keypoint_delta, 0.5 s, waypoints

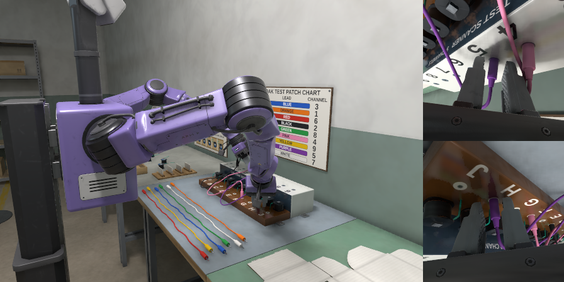R 161 410 956, 6 81 58, -100 0 9, 24. L 177 352 1163, 52 81 -25, 43 0 90, 24. Base. Camera 462, 0 20 98, 100 1 0

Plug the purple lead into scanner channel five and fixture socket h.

R491432496500521462500525456 L467435504471520527461525522 B500500500
